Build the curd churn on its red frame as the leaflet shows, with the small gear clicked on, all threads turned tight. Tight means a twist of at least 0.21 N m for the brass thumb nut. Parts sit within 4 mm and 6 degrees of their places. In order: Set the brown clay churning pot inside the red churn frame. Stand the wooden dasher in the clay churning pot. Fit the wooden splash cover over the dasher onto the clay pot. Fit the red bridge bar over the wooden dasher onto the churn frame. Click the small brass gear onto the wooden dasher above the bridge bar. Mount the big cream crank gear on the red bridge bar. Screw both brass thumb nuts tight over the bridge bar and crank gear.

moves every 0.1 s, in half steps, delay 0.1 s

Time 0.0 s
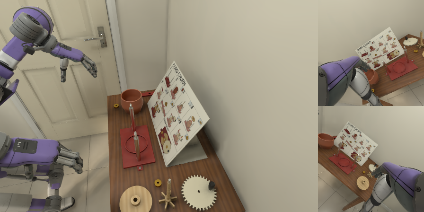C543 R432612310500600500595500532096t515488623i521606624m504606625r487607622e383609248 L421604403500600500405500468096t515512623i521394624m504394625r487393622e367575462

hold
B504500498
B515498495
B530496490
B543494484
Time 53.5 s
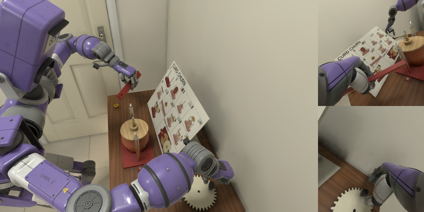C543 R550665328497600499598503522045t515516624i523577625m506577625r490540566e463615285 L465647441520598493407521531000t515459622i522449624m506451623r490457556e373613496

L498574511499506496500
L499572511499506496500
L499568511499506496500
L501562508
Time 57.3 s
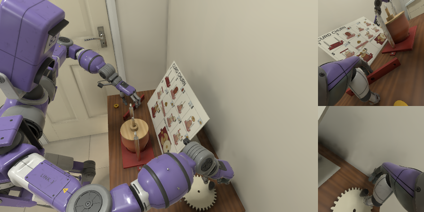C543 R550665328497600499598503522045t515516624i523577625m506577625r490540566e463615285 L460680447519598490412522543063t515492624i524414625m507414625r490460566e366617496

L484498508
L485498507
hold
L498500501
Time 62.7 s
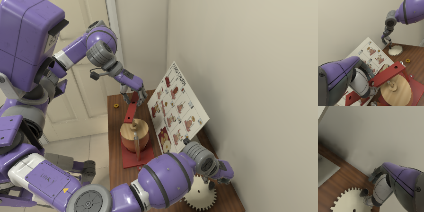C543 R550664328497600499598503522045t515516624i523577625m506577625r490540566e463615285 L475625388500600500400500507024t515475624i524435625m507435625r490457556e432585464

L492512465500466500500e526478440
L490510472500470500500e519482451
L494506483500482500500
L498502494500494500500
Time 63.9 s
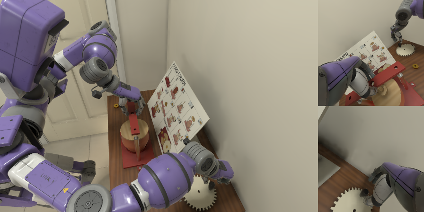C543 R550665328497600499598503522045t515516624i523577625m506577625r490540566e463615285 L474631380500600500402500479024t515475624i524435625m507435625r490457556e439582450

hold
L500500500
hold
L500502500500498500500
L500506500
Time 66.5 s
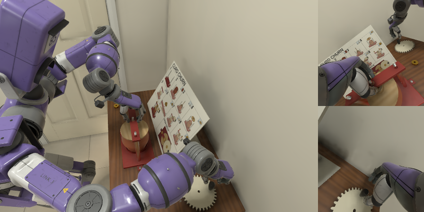C543 R550665328497600499598503522045t515516624i523577625m506577625r490540566e463615285 L474641380500600500402500479024t515475624i524435625m507435625r490457556e441587450

hold
Lt501487497i499507498m500506498
L500498500t499500500i500501500m500501500
Lt500501500i500499500m500499500
Lt500501500i500498500m500498500
Lt500501500i500498500m500498500
Lt500502500i500497500m500497500
Lt500507500i500491500m500492500r500501504
Lt500505500i500492500r500501505
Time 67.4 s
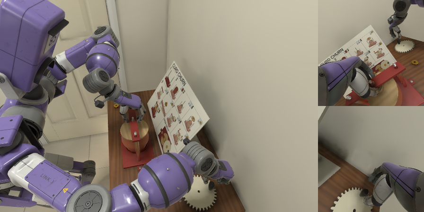C543 R550665328497600499598503522045t515516624i523577625m506577625r490540566e463615285 L474640380500600500402500479030t515478625i524432626m507432625r490457556e441587450

Lt500503500r500501505
L500498500t500498500i499500500m499499500r500501505
L500482500t500504500i500496500m499495500r500501505
L501462502t500509500i500490500m500490500
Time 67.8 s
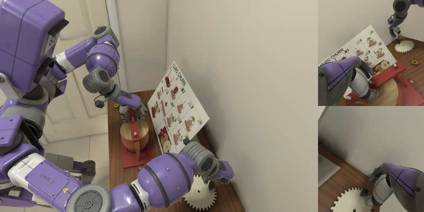C543 R550665328497600499598503522045t515516624i523577625m506577625r490540566e463615285 L474640380500600500402500479042t515482625i524425626m507425625r490459562e441587450

L509458514500494500500t500515500i500485500m500485500e485476507
L520468533500488500500t500517500i500483500m500483500
L533476559500478500500t500513500i500487500m500487500
L545478582500470500500i500493499
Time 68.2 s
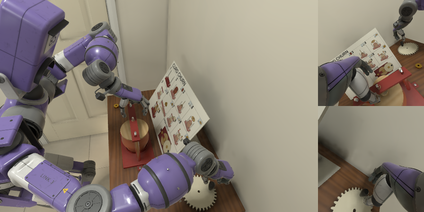C543 R550665328497600499598503522045t515516624i523577625m506577625r490540566e463615285 L476633383500600500403500475071t515496625i524410626m506410626r490459566e438583452

L547482594500466500500
L543486604500462500500e474502541
L532494607502462499500e470504544
L521502605502464499500e470506542
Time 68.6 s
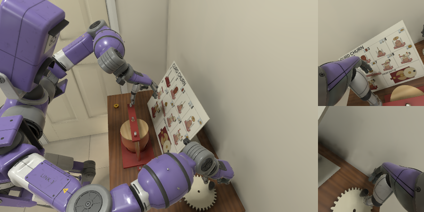C543 R550664328497600499598503522045t515516624i523577625m506577625r490540566e463615285 L485629403500600499412499452085t515503625i524403625m506403626r490459566e433584461

L507514607502464499500
L496522607502466499500
L492528606502472499500
L492534606500478500500e451526555
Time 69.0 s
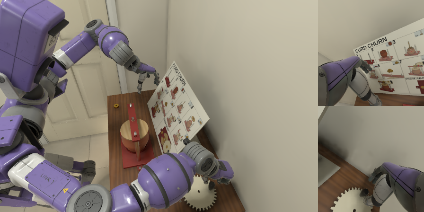C543 R550665328497600499598503522045t515516624i523577625m506577625r490540566e463615285 L487631425500600500428500431085t515503625i524403625m506403626r490459566e426587471

L500534606500486500500e450528551
L510534604e455532543
L523538598502506499500e458532538
L535542596500516500500e462532532
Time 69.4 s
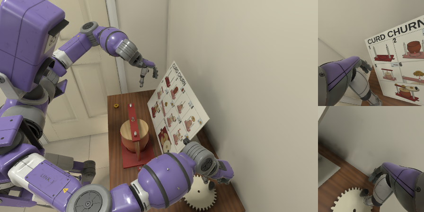C543 R550665328497600499598503522045t515516624i523577625m506577625r490540566e463615285 L487638448500600500436500423085t515503625i524403625m506403626r490459566e416593482

L540538580500526500500
L543538564502532499500
L543536547501536497500
L539532535499538498500
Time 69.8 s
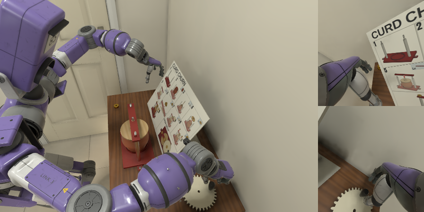C543 R550665328497600499598503522045t515516624i523577625m506577625r490540566e463615285 L496648467499600500422500437085t515503625i524403625m506403626r490459566e409601487

L537530530499538498500
L538530525499538498500
L537530523499538498500
L537530521499538498500
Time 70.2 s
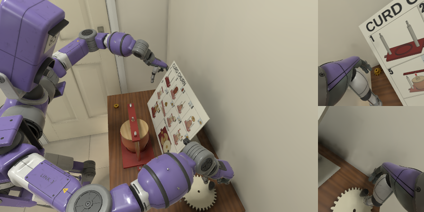C543 R550665328497600499598503522045t515516624i523577625m506577625r490540566e463615285 L504655474499600500408499461085t515503625i524403625m506403626r490459566e409606488

L537530521499538498500e519512494
L537528521499538498500
L537528523499538498500
L536528524500536500500
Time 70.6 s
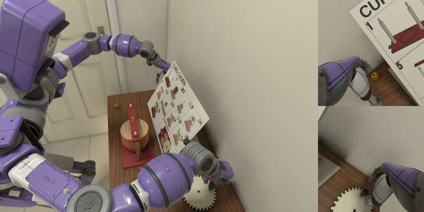C543 R550665328497600499598503522045t515516624i523577625m506577625r490540566e463616285 L510660478499600500401499485085t515503625i524403625m506403626r490459566e413608487

L534528525502534499500
L533524523501532497500
L522516514501520497500
L508506504
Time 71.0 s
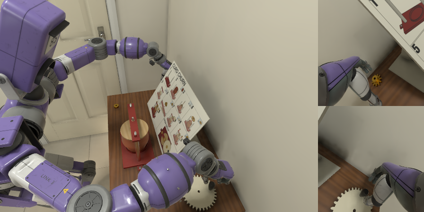C543 R550664328497600499598503522045t515516624i523577625m506577625r490540566e463615285 L518666483500600500401500511085t515503625i524403625m506403626r490459566e420614482

hold
L498500501500500500500
hold
hold
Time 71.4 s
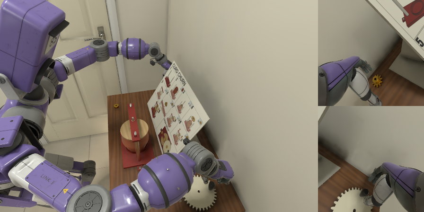C543 R550664328497600499598503522045t515516624i523577625m506577625r490540566e463615285 L519667484500600500401500514085t515503625i524403625m506403626r490459566e421615481

L506520500
L511538501
L510548499
L504544501
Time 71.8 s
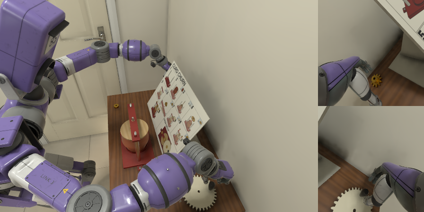C543 R550665328497600499598503522045t515516624i523577625m506577625r490540566e463615285 L520671484500600500401500514085t515503625i524403625m506403626r490459566e423617480

L500534500
L500522500e503504497
L500512500
L500504500
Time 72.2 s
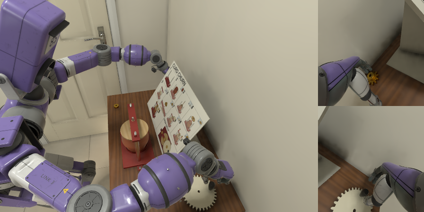C543 R550664328497600499598503522045t515516624i523577625m506577625r490540566e463615285 L520679484500600500401500514085t515503625i524403625m506403626r490459566e424620479

hold
hold
L498498501t500499500i500504501m500502500
Lt500493500i500510501m500508500
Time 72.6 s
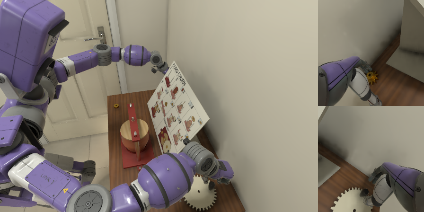C543 R550665328497600499598503522045t515516624i523577625m506577625r490540566e463615285 L520679484500600500401500514085t515503625i524403625m506403626r490459566e424620479

L496500499t500490500i500513500m500512500
L496500499t500491500m500512500
L494500502t500491500i500495500m500512500
L496500501t500491500i500492500m500501500
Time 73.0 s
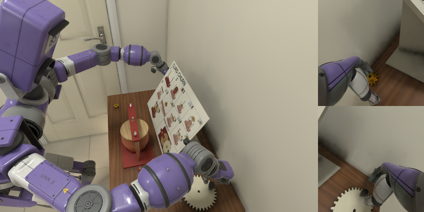C543 R550665328497600499598503522045t515516624i523577625m506577625r490540566e463615285 L519679484500600500401500513062t515492625i524414626m506416626r490459566e423620480

L496500499t500503500i500502500m500500499
L496500499t500499500i499510500m500502499r500500499
Lt501489499i499515499m500509498r500500497
Lt502477497i499515499m500513498
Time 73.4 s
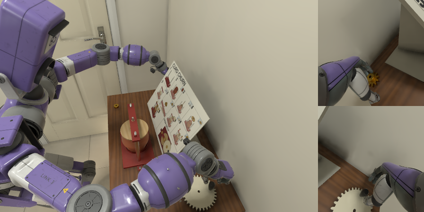C543 R550665328497600499598503522045t515516624i523577625m506577625r490540566e463615285 L519679484500600500401500514053t515488625i523419626m506419625r490459565e422620480

Lt501479497m500511498r500500497
Lt499506500i501498500m500498501r500500503
Lm500494502
L508500499
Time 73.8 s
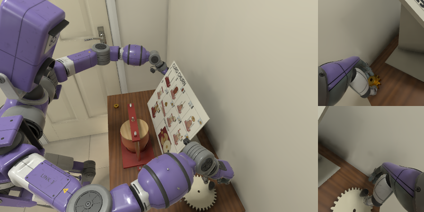C543 R550665328497600499598503522045t515516624i523577625m506577625r490540566e463615285 L518679484500600500401500514036t515476624i523425625m506425624r490460564e422620480

L518500496r500500501
L517500494t500501500
hold
hold
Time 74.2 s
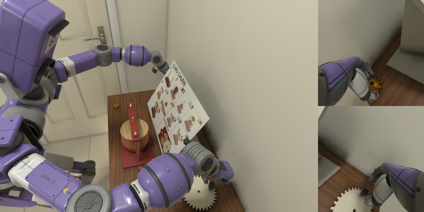C543 R550665328497600499598503522045t515516624i523577625m506577625r490540566e463615285 L521679483500600500401500513048t515485624i524421625m506422625r490459566e425620478

L500502500t500499500i500501500m500501500
L500504500t500493500i500506500m500507500
Lt500488500i500512500m500512500
Lt500489500i500511500m500512500
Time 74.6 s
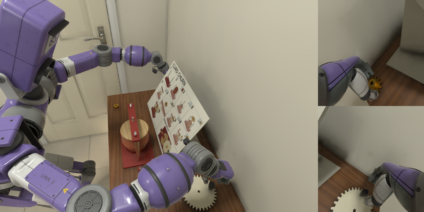C543 R550665328497600499598503522045t515516624i523577625m506577625r490540566e463615285 L521679483500600500401500514036t515479624i524427625m506428626r490459566e425620478

Lt500490500i500511500m500512500
Lt500503500i500504500m500506500
Li500504500m500504500
L500498500t501496499i499501500m500502499
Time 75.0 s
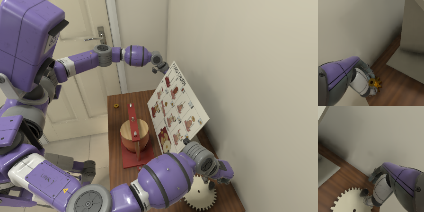C543 R550665328497600499598503522045t515516624i523577625m506577625r490540566e463615285 L521679483500600500401500513023t515475625i524436625m506437626r490459566e425620478

L496480499500498500500t501486497i499504499m500506497r500500498
L489454498500494500500t502479495i499507498m500508496r500500497
L471438491500484500500t501484496
L454432484500474500500r500500497
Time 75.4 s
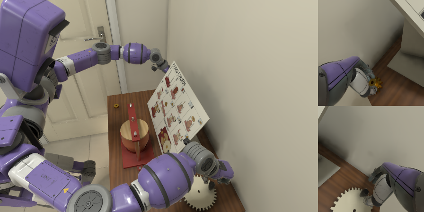C543 R550665328497600499598503522045t515516624i523577625m506577625r490540566e463615285 L520673483500600500401500510018t515471624i524438625m507438625r490459564e423618480

L440436478500468500500t501484495i498508497m499509496r500500497e438448540
L437444475500464500500t501482494m499510496
L435450469498464501500t501481494i498509497r500500497
L433450466499464503500
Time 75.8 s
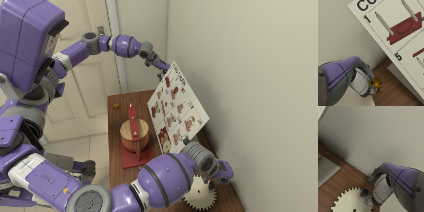C543 R550665328497600499598503522045t515516624i523577625m506577625r490540566e463615285 L507661478501600501401501486017t515471624i523438625m506439625r490459561e410608488

L433446457499466503500r500499497
L433444447498468501500
L438444436500476500500e482470502
L446444428501484502500r500499498
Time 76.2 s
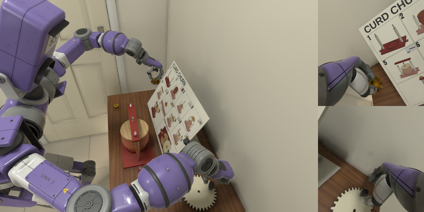C543 R550665328497600499598503522045t515516624i523577625m506577625r490540566e463615285 L493650468501600500407501463017t515471624i523438625m506439625r490458558e401604491

L460448419
L469452407499504504500
L478458404499512503500
L483460400499518503500
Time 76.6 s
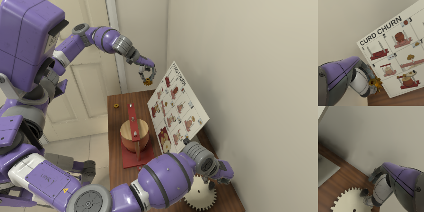C543 R550665328497600499598503522045t515516624i523577625m506577625r490540566e463615285 L485639450501600500408501461017t515471624i523438625m506439625r490458556e402598490

L489466400501524502500e539464472
L492468395501528502500
L493470399499528503500
L491472399498528501500
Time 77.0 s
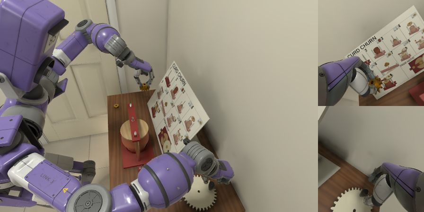C543 R550665328497600499598503522045t515516624i523577625m506577625r490540566e463615285 L482631426500600501402500480017t515471624i523438625m506439625r490458556e413590482

L491472398498530501500e541470459
L490474396500530500500e542468454
L487480399500528500500e541472452
L482486398498526501500
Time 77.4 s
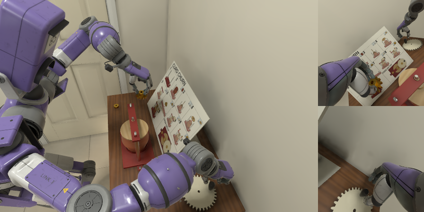C543 R550664328497600499598503522045t515516624i523577625m506577625r490540566e463615285 L480626404500600501400500502017t515471624i523438625m506439625r490458556e422583472

L477496400498522501500
L473506401498518501500
L475514420500512500500
L481516443500506500500e523490463
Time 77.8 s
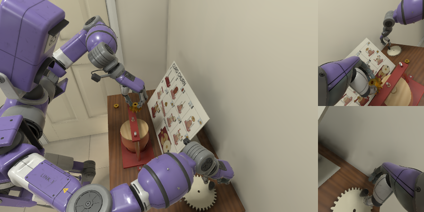C543 R550665328497600499598503522045t515516624i523577625m506577625r490540566e463615285 L475626386500600500401500514017t515471624i523438625m506439625r490458556e429581464

L490510470e510490480
hold
L500500500
hold
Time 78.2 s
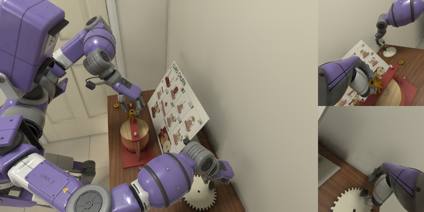C543 R550665328497600499598503522045t515516624i523577625m506577625r490540566e463615285 L473628380500600500401500516017t515471624i523438625m506439625r490458556e433579458

hold
L500504500499498498500
L499512498497494499500
L497516499
L500516500500498500500
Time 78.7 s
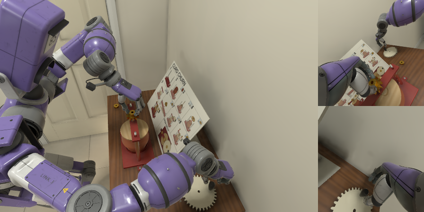C543 R550665328497600499598503522045t515516624i523577625m506577625r490540566e463615285 L473630380500600500401500514017t515471624i523438625m506439625r490458556e433580458

L501514502
L500514500
L500508500
hold
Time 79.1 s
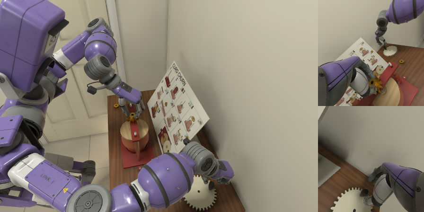C543 R550665328497600499598503522045t515516624i523577625m506577625r490540566e463615285 L473633380500600500401500513017t515471624i523438625m506439625r490458556e434581458

hold
L500506500
L500514500
L500516500
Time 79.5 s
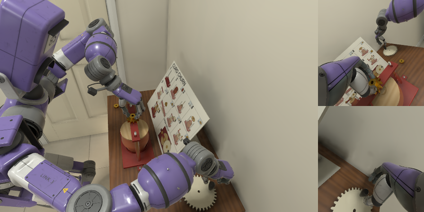C543 R550665328497600499598503522045t515516624i523577625m506577625r490540566e463615285 L473634380500600500401500513017t515471624i523438625m506439625r490458556e434582458

L500518500t500481494r500499500
L500524500
L500528500
L498526501t502480494i499507498
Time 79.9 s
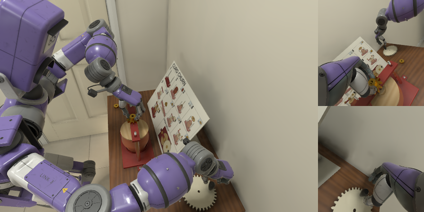C543 R549664328497600499598503522045t515516624i523577625m506577625r490540566e463615285 L473635380501600499401502513017t515472624i523439625m506439624r490457556e435583458

hold
hold
L500510500
L500494500
L500482500
